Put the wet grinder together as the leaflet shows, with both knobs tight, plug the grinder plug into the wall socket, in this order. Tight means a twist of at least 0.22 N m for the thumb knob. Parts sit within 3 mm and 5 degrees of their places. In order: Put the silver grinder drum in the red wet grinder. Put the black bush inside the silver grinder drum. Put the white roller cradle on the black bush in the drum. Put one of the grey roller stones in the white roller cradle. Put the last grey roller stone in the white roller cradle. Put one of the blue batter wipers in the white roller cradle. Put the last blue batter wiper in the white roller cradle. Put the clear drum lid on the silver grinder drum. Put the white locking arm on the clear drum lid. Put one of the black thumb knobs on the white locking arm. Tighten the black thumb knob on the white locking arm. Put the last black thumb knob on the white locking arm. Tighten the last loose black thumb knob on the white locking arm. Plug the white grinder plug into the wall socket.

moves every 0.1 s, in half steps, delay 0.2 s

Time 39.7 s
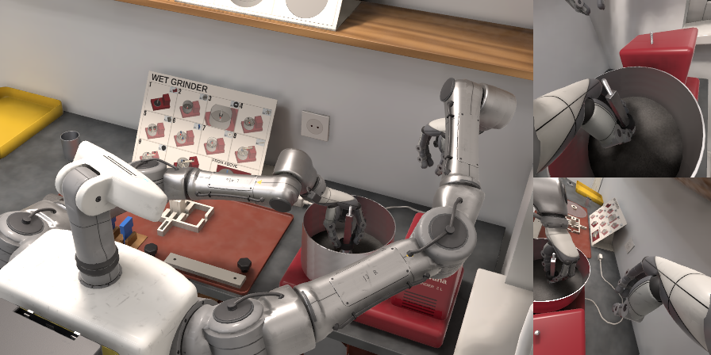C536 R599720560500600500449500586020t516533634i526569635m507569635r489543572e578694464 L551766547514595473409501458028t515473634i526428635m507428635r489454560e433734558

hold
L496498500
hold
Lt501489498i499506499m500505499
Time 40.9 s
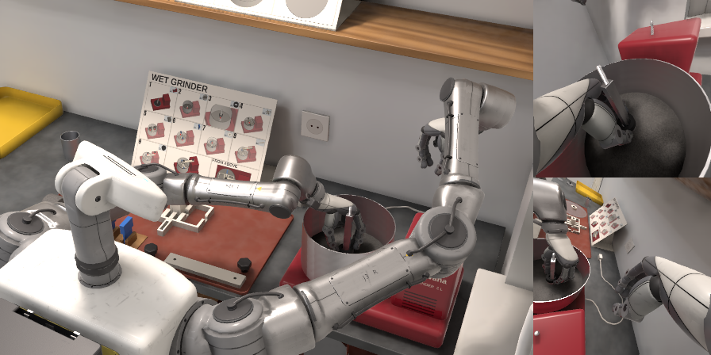C536 R599720560500600500449500586020t516533634i526569635m507569635r489543572e578694464 L551770548514595473409501457033t514475634i527426636m507427635r489454560e433736557

Lt498510500i499489500m500488500r500501507
Lt499506500r500501506
Lr500501505
Lr500501504
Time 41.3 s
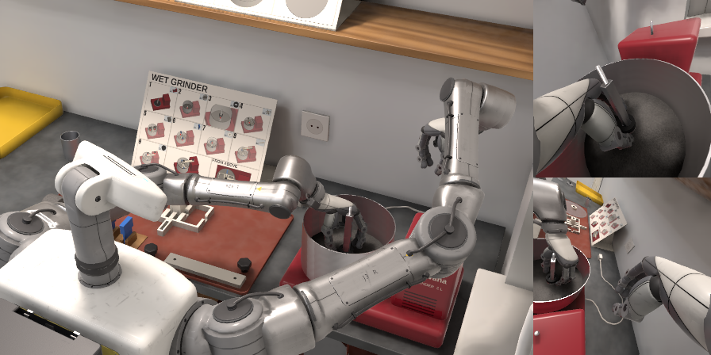C536 R599720560500600500449500586020t516533634i526569635m507569635r489543572e578694464 L551770548514595473409501457051t513483634i526415636m507416635r489455565e433736557

hold
hold
hold
hold
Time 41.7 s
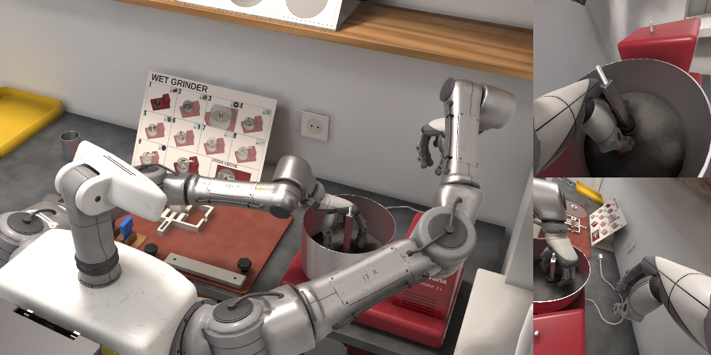C536 R599720560500600500449500586020t516533634i526569635m507569635r489543572e578694464 L551770548514595473409501458058t512486634i525412636m507412636r489456571e433736557

L496496500
L496494500
L497490501
L498482499
L497462498
L497440498
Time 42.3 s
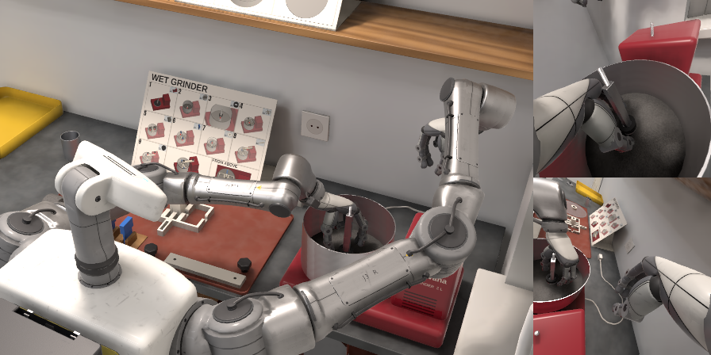C536 R599720560500600500449500586020t516533634i526569635m507569635r489543572e578694464 L551769548514595473410501457058t512486634i525412636m507412636r489456571e433735557

L498414496e512448508
L498398496e513432509
L494388498
L489388502
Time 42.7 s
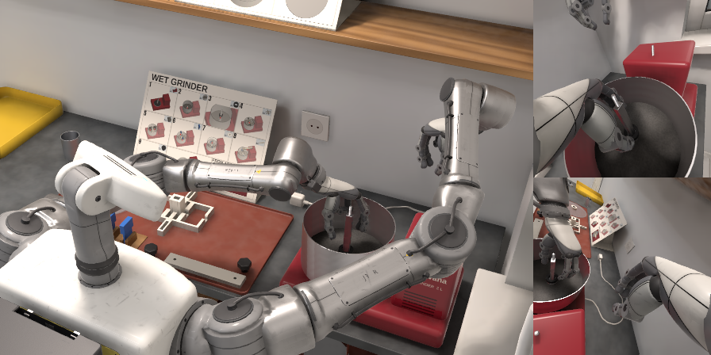C536 R599720560500600500449500586020t516533634i526569635m507569635r489543572e578694464 L551755547514595473410501457058t512486634i525412636m507412636r489456571e433729559

L474402511499496502500
L453422524501492503500
L426450540502488504500
L406474553504486505500
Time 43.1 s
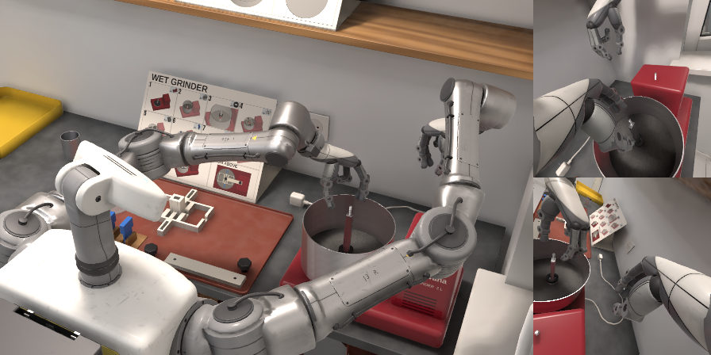C536 R599720560500600500449500586020t516533634i526569635m507569635r489543572e578693464 L548733549514595473410501455058t513486634i525412636m507412636r489456571e434715561

L392496561506482506500
L387508565506480509500e405500529
L387516565506480509500e401502524
L387520565505482508500
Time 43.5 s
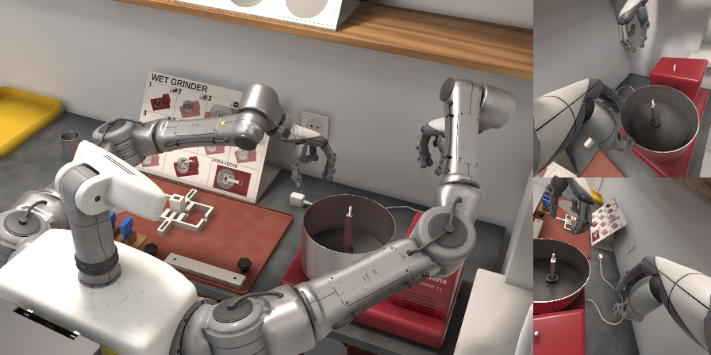C536 R598720560500600500449500586020t516533634i526569635m507569635r489543572e578693464 L528729561514597478416500445058t513486634i525412636m507412636r489456571e419712568

L387528565505482508500
L387534565505480508500
L388542563505480510500
L392546561505480510500
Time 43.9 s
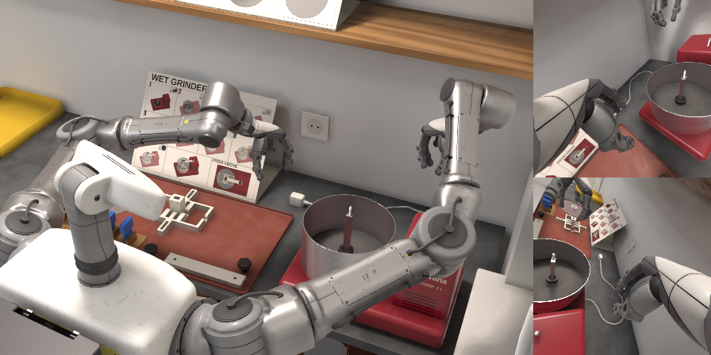C536 R599720560500600500449500586020t516533634i526569635m507569635r489543572e578693464 L505734575512598484425499434058t513486634i525412636m507412636r489456571e397714572

L393550562505480508500
L393550562505480508500e415516488
L393550559506482509500e417508484
L394550560507482507500
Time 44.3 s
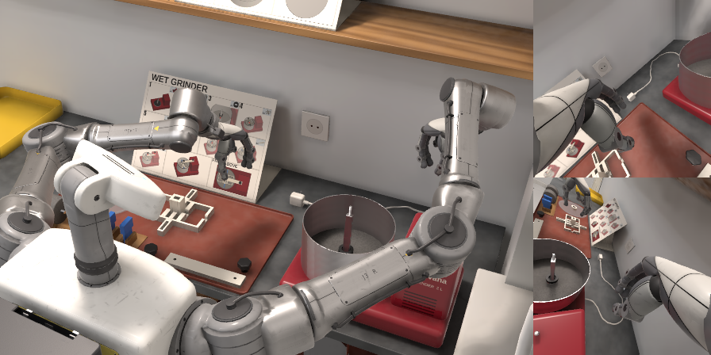C536 R599720560500600500449500586020t516533634i526569635m507569635r489543572e578693464 L482744589509599489436498423058t513486634i525412636m507412636r489456571e377718571

L395550559506480506500
L395550559505480508500
L401552557506480509500
L405556555507482507500
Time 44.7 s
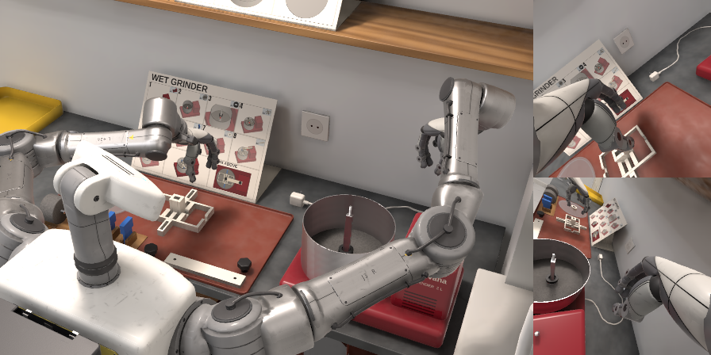C536 R598719560500600500449500586020t516533634i526569635m507569635r489543572e578694464 L460755602505600494448498415058t513486634i525412636m507412636r489456571e358720567

L421558544506486506500
L438558534504488505500
L461554520e483516489
L479544510502496501500
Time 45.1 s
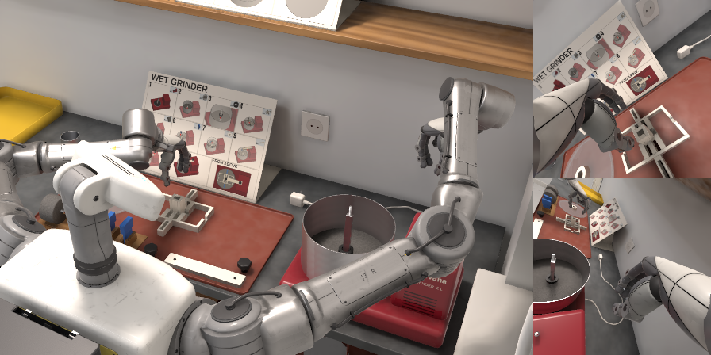C536 R598719560500600500449500586020t516533634i526569635m507569635r489543572e578694464 L441767613501600498458499409058t513486634i525412636m507412636r489456571e346723561

L491528503
L498518499
L499508497
hold
